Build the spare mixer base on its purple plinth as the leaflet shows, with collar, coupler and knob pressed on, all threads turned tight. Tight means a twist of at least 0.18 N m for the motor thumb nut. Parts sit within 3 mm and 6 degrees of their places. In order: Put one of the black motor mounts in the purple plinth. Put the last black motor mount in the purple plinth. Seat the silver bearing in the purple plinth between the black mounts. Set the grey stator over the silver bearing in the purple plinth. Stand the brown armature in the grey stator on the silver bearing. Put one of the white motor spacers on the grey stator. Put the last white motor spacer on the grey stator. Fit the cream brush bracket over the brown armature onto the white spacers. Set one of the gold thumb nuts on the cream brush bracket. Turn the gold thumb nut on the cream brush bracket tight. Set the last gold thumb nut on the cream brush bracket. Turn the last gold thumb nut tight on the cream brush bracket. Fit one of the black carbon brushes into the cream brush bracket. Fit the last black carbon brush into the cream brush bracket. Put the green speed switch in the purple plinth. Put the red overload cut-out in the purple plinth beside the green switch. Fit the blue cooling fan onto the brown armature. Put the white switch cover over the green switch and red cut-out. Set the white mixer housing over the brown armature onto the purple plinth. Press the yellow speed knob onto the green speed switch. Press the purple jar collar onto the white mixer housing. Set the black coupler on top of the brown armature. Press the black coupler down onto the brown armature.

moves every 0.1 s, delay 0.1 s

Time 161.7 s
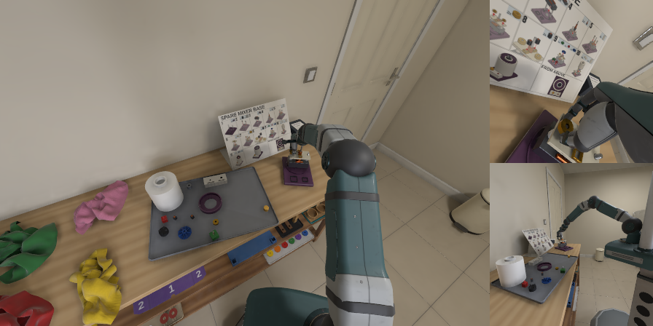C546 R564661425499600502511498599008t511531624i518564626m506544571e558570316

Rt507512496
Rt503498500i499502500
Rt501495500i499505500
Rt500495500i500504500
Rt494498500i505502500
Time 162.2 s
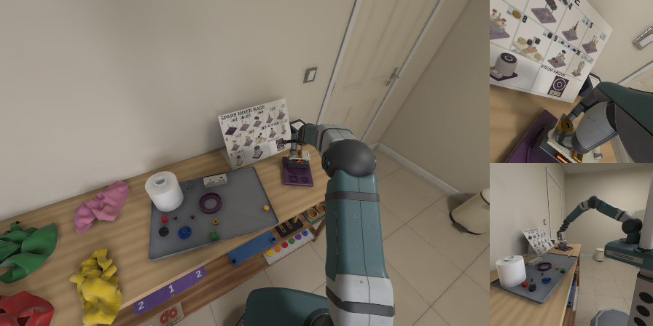C546 R564661425499600502511498599013t517528624i515568626m506544571e558570316

Rt487502500i511498500
Rt484506500i514494500
Rt489508500i511493500
Rt497509500i503492499
Rt505511499i496490498
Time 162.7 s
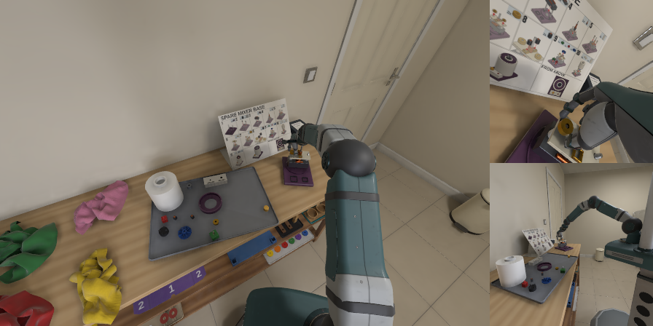C546 R564661425499600502511498599006t500532625i530562626m506544571e558570316

Rt509512498i493488497
Rt510507499i495492497
Rt510506499
Rt510506499i495492497
Rt511507498i494492497
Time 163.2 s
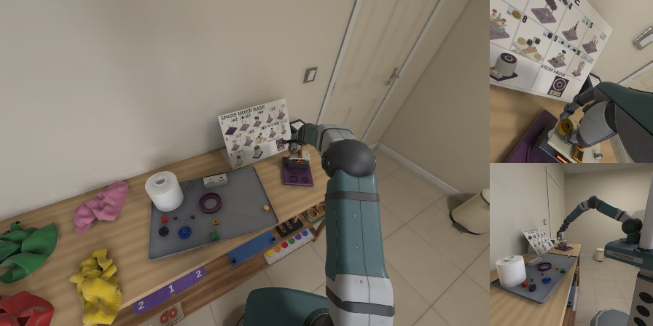C546 R564661425499600502511498599002t504535624i527560625m506544571e558570316

Rt512508497i494492496
Rt512509497i494491497
Rt512510496i495490496
Rt511512496i496489496
hold
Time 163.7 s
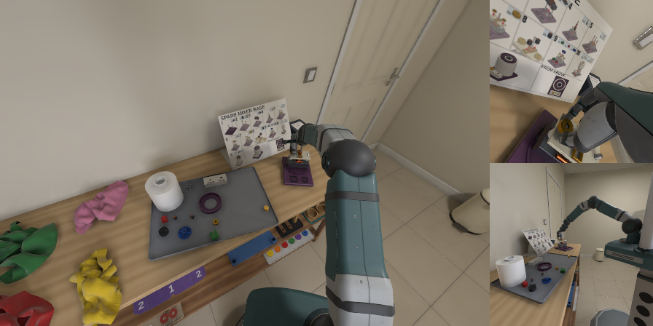C546 R564661425499600502511498599008t511531624i519564626m506544571e558570316

Rt504500500i498501500
Rt503497500i499504500
R500500500t502496500i499504500
Rt497497500i502502500
Rt490500500i509500500
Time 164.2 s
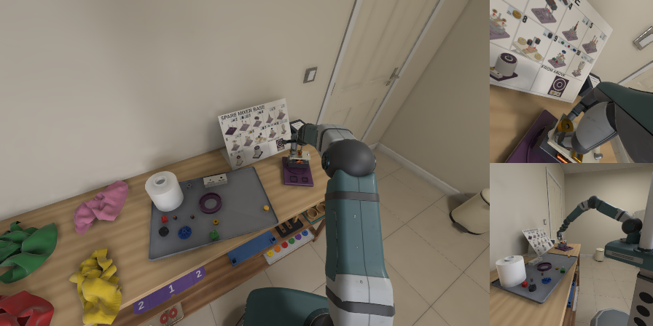C546 R564661425499600502511498599014t517527624i515568625m506544571e558570316

Rt485504500i514496500
Rt486507500i513493500
Rt493508499i506492499
Rt502510499i498490498
Rt508512498i494488497
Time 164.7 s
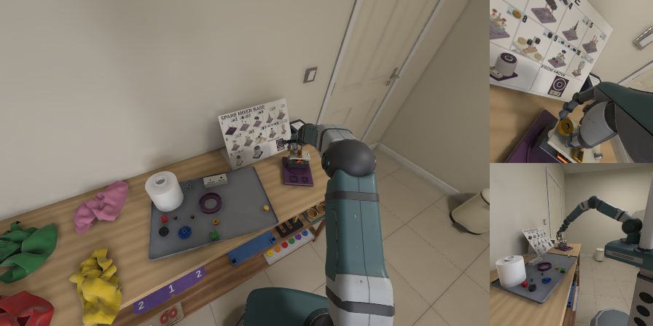C546 R564661425499600502511498599004t500534624i530561625m506544571e558570316

Rt510508500i494491498
hold
Rt510507499i495492497
Rt511507498i495492497
Rt512508497i494492496
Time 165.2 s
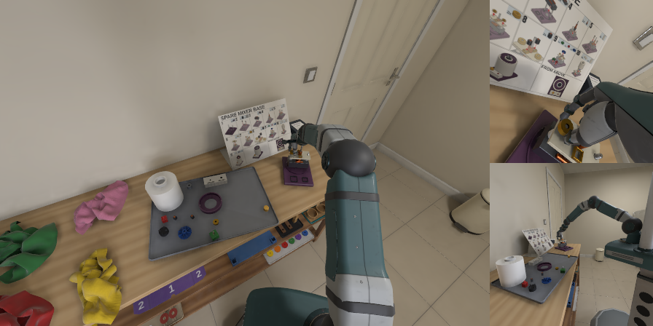C546 R564661425499600502511498599003t504535625i526561626m506544571e558570316

Rt512509497i494491496
Rt512510496i494490496
Rt511511496i494489496
Rt510512496i496488497
Rt506501500i498500500
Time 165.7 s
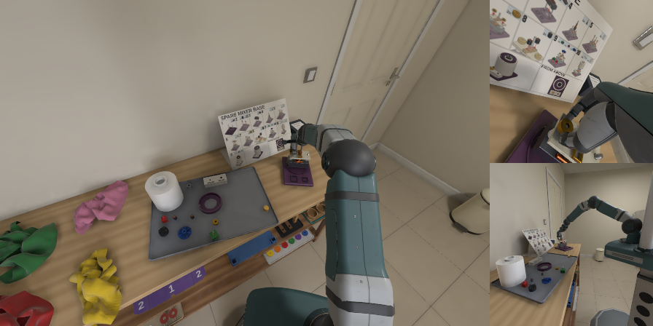C546 R564661425499600502511498599009t513530624i516565625m506544571e558570316

Rt503498500i500502500
Rt501496500i499504500
Rt499497500i501503500
Rt492499500i506501500
Rt486503500i512497500
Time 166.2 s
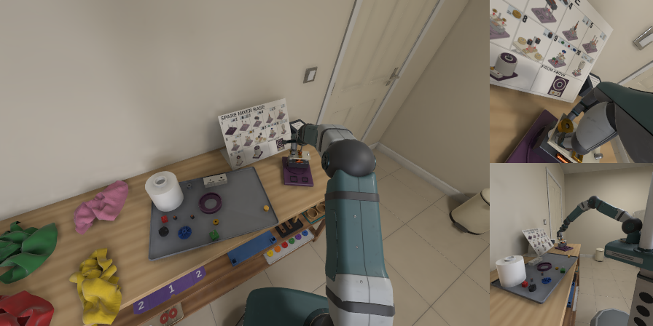C546 R564661425499600502511498599015t516527624i516569626m506544571e558570316

Rt485506500i514494500
Rt490508499i509493499
Rt499509499i501491498
Rt507511499i496489498
Rt509512498i494488497
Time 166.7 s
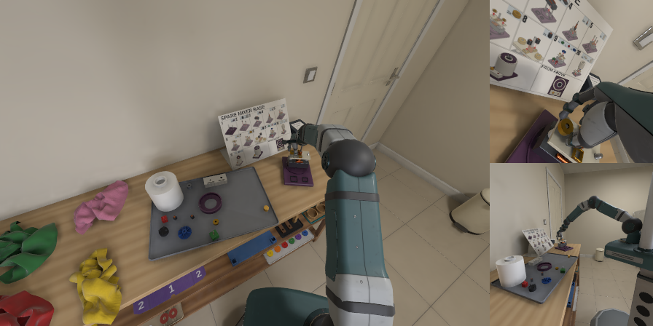C546 R564661425499600502511498599001t501536624i529559625m506544571e558570316

Rt510507500i495492498
Rt510506499
Rt511506499i495493497
Rt511507498i494492497
Rt511508497i493492496
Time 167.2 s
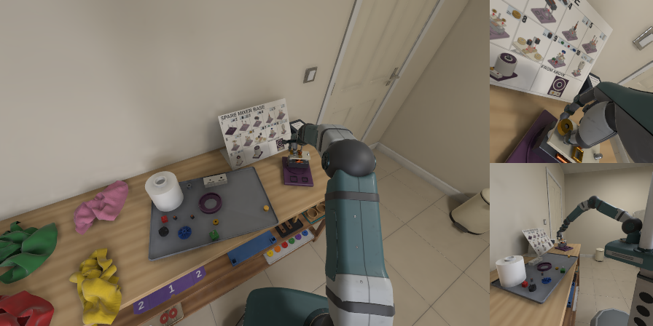C546 R564661425499600502511498599003t505534625i526561626m506544571e558570316

Rt512509496i494491496
Ri495490496
Rt510512497i497489497
hold
Rt503499500i498502500
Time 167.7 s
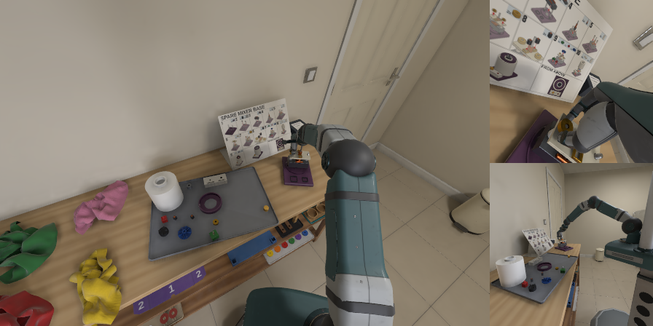C546 R564661425499600502511498599008t515531624i516564626m506544571e558570316

Rt502496500i498504500
Rt501495500i499504500
Rt496497500i504503500
Rt489501500i511499500
Rt485505500i514495500
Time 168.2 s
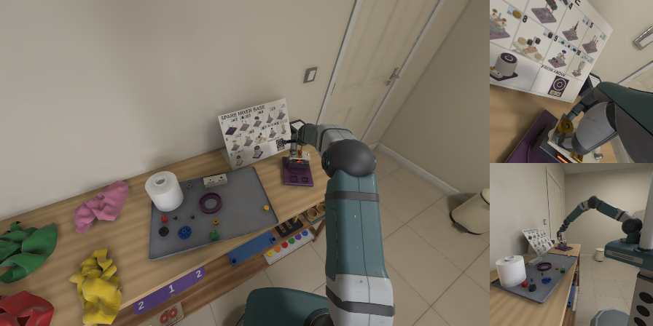C546 R564661425499600502511498599015t516526625i516568626m506544571e558570316

Rt487507499i512493499
Rt495509499i504492499
Rt504511499i497490498
Rt509512499i494488497
Rt510507500i495492498
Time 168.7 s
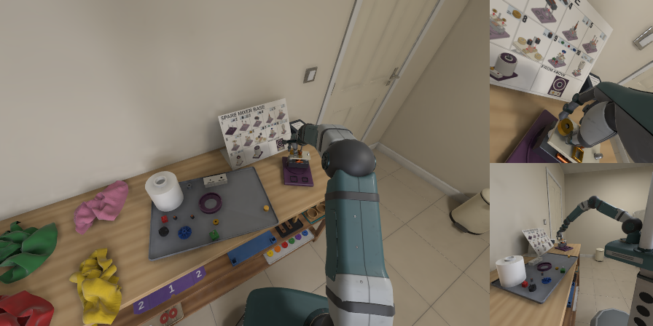C546 R564661425499600502511498599000t502536624i529559625m506544571e558570316

hold
Rt510507498i495493497
Rt510507498i494492497
Rt511507497i493492496
Rt512508497i493492496
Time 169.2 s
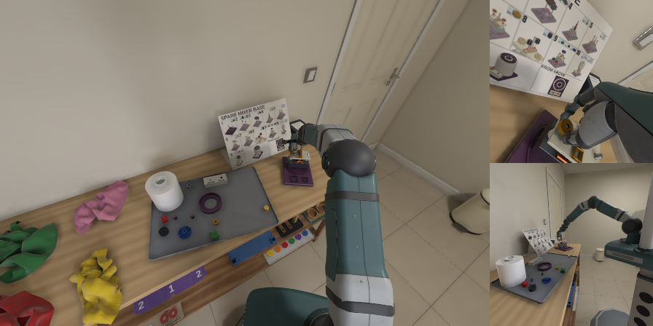C546 R564661425499600502511498599004t505534624i525561626m506544571e558570316

Rt512510497i494491497
Rt511511497i496489497
hold
Rt504500500i498500500
Rt503497500i498503500
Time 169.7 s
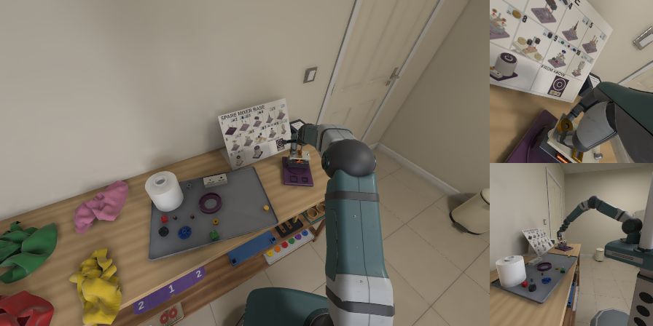C546 R564661425499600502511498599009t515530625i516565626m506544571e558570316

Rt503496499i499504499
Rt498497499i501503499
Rt491499500i508501500
Rt485504500i513497500
Rt485507500i513493500
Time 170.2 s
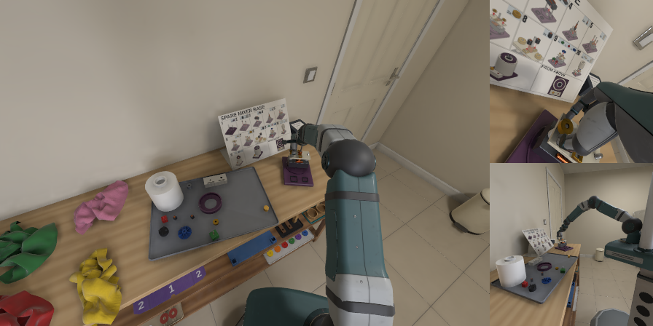C546 R564661425499600502511498599015t511526624i520569625m506544571e558570316

Rt492508500i507492500
Rt501510499i500491499
Rt508512499i495489498
Rt509511498i494489497
Rt510507499i495492497
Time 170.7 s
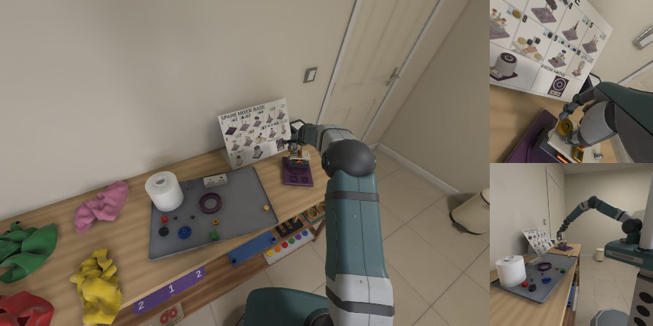C546 R564661425499600502511498599001t502536624i528559626m506544571e558570316

Rt510507499i495492497
Rt511507498i495492496
Rt511507498i494492497
Rt512508497i494491496
Rt512509497i494491497
